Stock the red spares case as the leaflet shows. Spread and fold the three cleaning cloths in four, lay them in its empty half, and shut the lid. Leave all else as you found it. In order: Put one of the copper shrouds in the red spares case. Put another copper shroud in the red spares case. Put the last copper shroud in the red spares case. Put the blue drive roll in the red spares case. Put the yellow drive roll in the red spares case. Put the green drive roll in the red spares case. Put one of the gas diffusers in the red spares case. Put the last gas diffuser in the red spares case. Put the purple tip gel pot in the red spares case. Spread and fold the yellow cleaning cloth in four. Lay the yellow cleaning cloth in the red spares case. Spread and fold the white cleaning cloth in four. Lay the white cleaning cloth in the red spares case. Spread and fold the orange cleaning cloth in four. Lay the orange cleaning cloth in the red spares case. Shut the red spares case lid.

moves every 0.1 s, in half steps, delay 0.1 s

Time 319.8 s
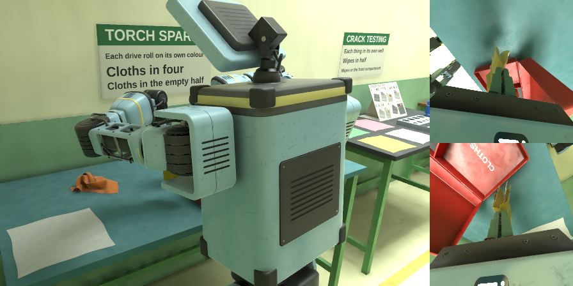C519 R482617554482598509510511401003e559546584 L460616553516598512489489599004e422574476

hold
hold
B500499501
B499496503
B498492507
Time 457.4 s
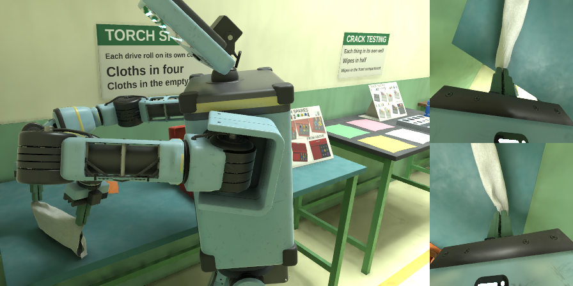C519 R364640498504598479444485419002e429573545 L410639465475597498556516581002e428558395

R527510541 L529510542
R529506542498500501500 L529508542500500502500
R529510540 L529510540498500501500
R531520542498500500500 L531518542
R530530544498500501500 L532530547
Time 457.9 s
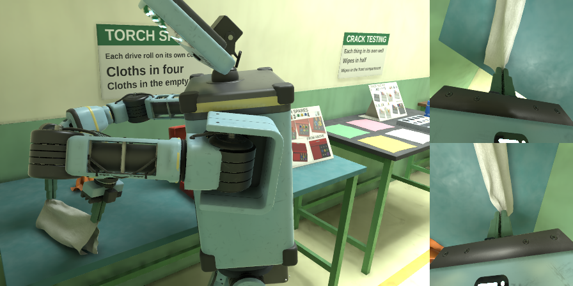C519 R370643508502597476444481419002e433574562 L417642475474596496556519581002e427561407

R530536546498500501500 L532536547498500501500
R529536544 L530536544e507522557
R525534535 L525532535
R517530525 L517530525
R512528519500500500500 L512528517
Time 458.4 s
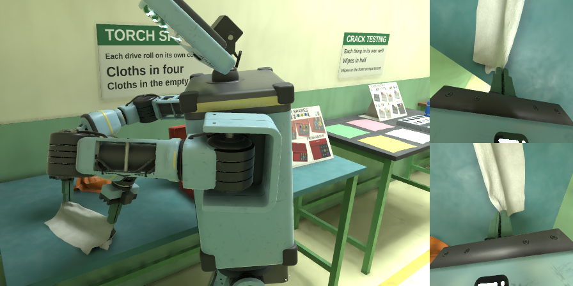C519 R379652520501597475444479420002e440577574 L426651487473596494556521580002e428568421

R512528517 L513528515
R509526514 L509526513
R504524509 L506524508
R503522505e500504498 L503522505
R503522503 L503520503
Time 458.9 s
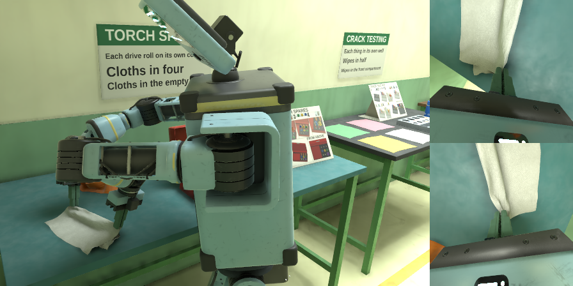C519 R381659524501597475444479420002e442581577 L428659491473596494556521580002e429573426

L501512502
R502506500
L500500500
hold
hold
hold
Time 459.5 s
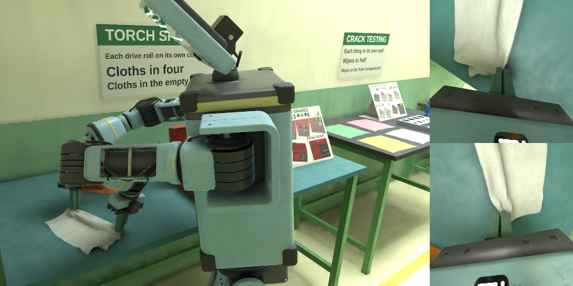C519 R382662525501597475444479420002e442581577 L429661492473596494556521580002e430575427

R503494505502494499500 L509484514501498496500
R505488512505490495500 L517468531502494492500
R507486514507488496500 L522462538505492489500
R509490513507486496500 L522468538505492489500
R507496512507486496500 L519490533502492490500
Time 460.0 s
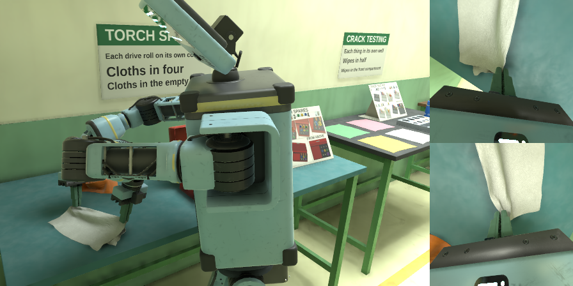C519 R383660527505598479450484415002e442580576 L432655498479598495554515583002e430574430

R506502510505488497500 L517512531501492494500
R506508510502490499500 L518522529501494496500
R506508510502490499500 L518522529501494496500
R505508512504490499500 L516524528501494496500
R506508510504490499500 L514522528501494496500
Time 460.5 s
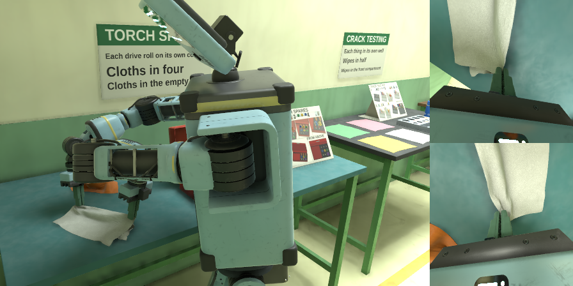C519 R385661530510598483459488410002e441579576 L437658506485599495549512586002e433578437

R503504505502492500500 L508514516
L503504505502498499500
R500500500 L500500500
hold
hold
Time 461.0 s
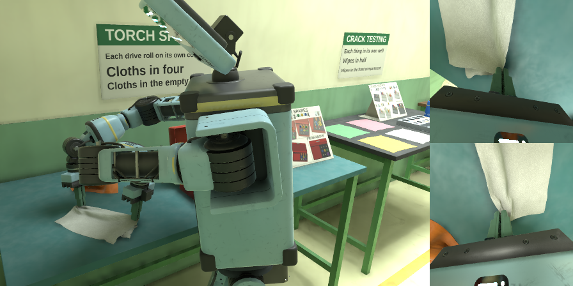C519 R385662531510598485463490408002e441580576 L438661509487599496547510588002e435581440

hold
R499472494500502498500 L496470491
R496442489500504498500 L492442484500500502500
R495426488500506500500 L491428479
R497434487 L493432480500500502500
R495436485500504500500 L491434477501500502500
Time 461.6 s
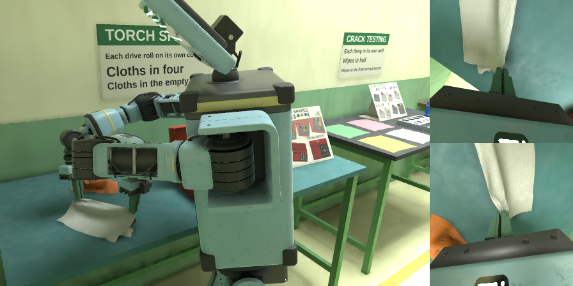C519 R385652529510598485460490409002e441575577 L437651506486599496547511588002e432574436

R494438482500504498500 L490438475
R493440480500504498500 L488440472502500500500
R491440479502504499500 L488440472502502500500e490458465
R492440482502506499500 L488442472502502500500e490458463
R494440482e493464488 L488442472502500500500
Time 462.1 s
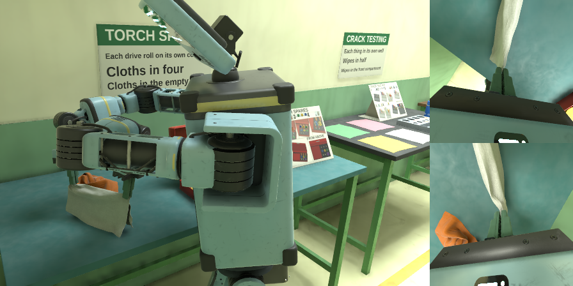C519 R383635524510598485457491410002e439567576 L434634499484599498547510588002e429564427

R494442480500504498500 L488442472502500500500
R493438480502506499500 L488438472503502503500
R493442480 L488440472
R494444482502504500500 L488444474502500500500
R496466491 L494466484
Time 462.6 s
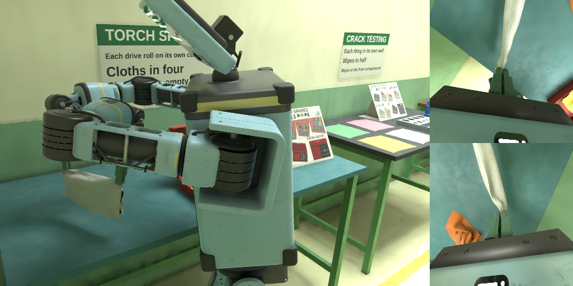C519 R381619519511598486453493412002e437559571 L431618492483598501548508587002e428554417

hold
L500500500
R500500500
hold
hold
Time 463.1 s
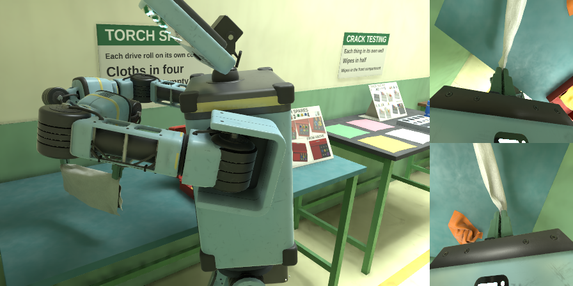C519 R380615518510599486451493413002e437557570 L430613490483599501548508587002e428552414

hold
hold
hold
hold
hold
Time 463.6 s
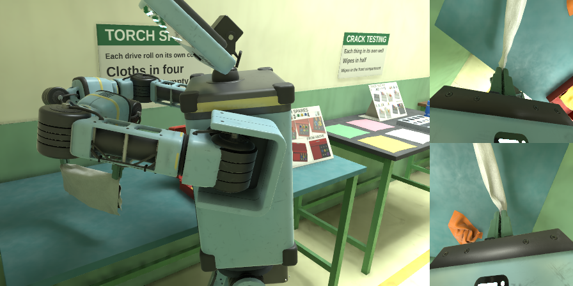C519 R380614518510599486451493413002e437557570 L430613490483598501548508587002e428552414

hold
hold
hold
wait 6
R502500507 L502500507
R518500535 L518500535
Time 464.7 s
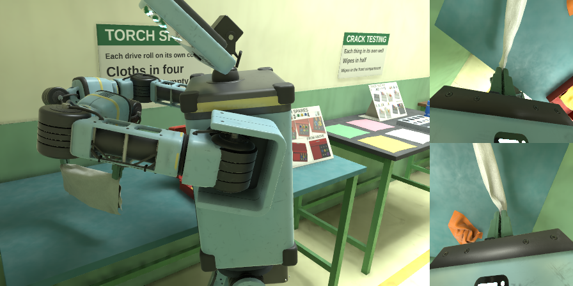C519 R380614518510599486452493413002e437557570 L430613490483598501548508587002e428552414

R527500550 L527500550
R491500486 L492500484
R454500417 L454500417
R484502463 L482500465
R532500555 L534500555
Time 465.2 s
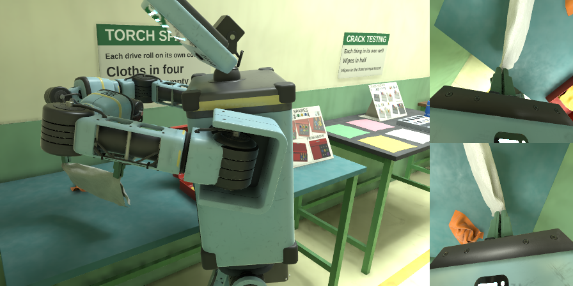C519 R379614516511598486451493413002e435557567 L429613489482598501548508587002e428552411

R529496560 L533498559
R497498497e491494479 L497500497
R480502456 L475502457
hold
R497500495
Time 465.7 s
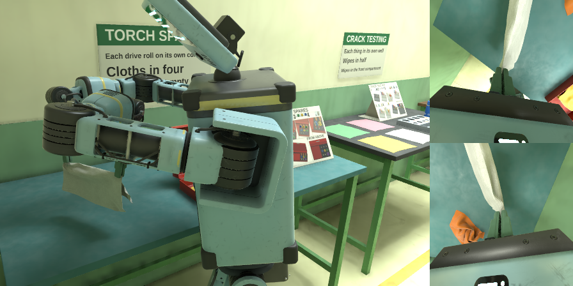C519 R381614520510598485451492413002e437557571 L432613493482598500548509587002e428552415

hold
hold
hold
hold
hold
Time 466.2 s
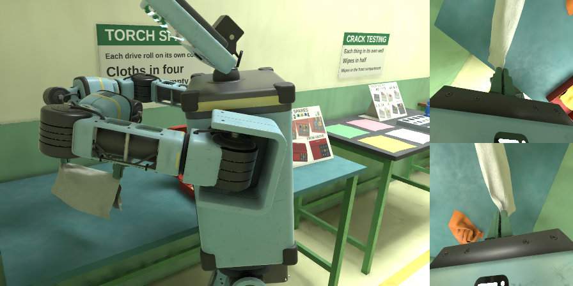C519 R380614518510599486451493413002e437557570 L431613490483598501548508587002e428552414

R500500502 L502498500
L500498500
hold
hold
R500500498
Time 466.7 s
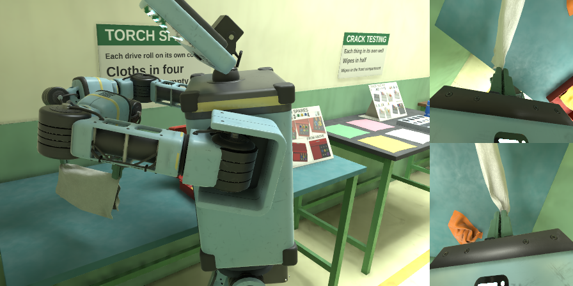C519 R380614518510599486451493413002e437557570 L430613490483598501548508587002e428552414

hold
hold
hold
hold
hold
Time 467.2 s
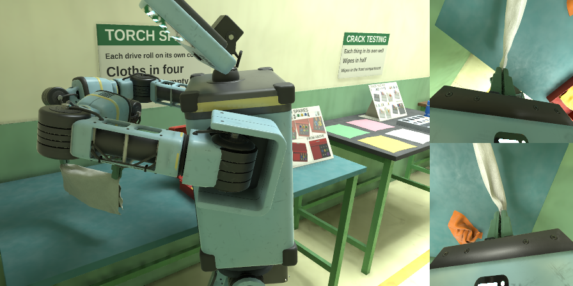C519 R380614517510599486452493413002e437557570 L430613490483598501548508587002e428552414

hold
hold
hold
hold
hold
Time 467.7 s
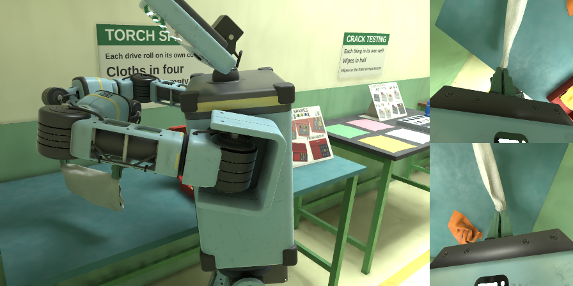C519 R380614517510599486452493413002e437557570 L430613490483598501548508587002e428552414

hold
hold
hold
hold
hold
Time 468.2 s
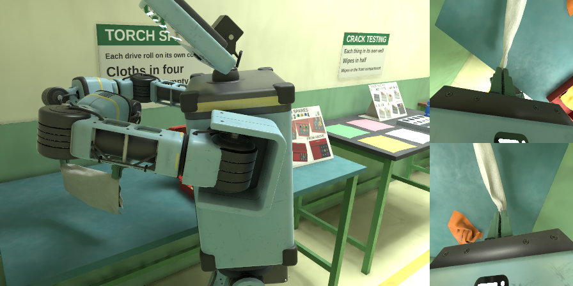C519 R380614517510599486452493413002e437557570 L430613490483598501548508587002e428552414

hold
hold
hold
hold
hold
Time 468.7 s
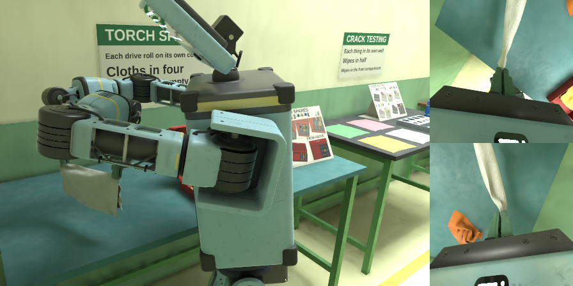C519 R380614517510599486451493413002e437557570 L430613490483598501548508587002e428552414

hold
hold
hold
hold
hold
